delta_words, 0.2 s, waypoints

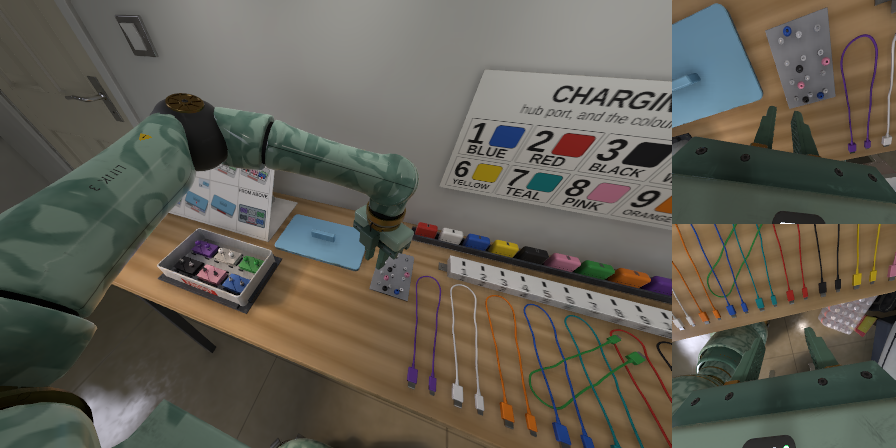R 476 326 -55, 1 100 1, 94 0 -34, 56. L 88 410 304, -1 100 0, 64 1 -77, 22. Base. Camera 1257, 0 70 71, 100 0 0

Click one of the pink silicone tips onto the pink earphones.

R right 0 tipaway 0 L right 49 down 6 away 4 ccw 9
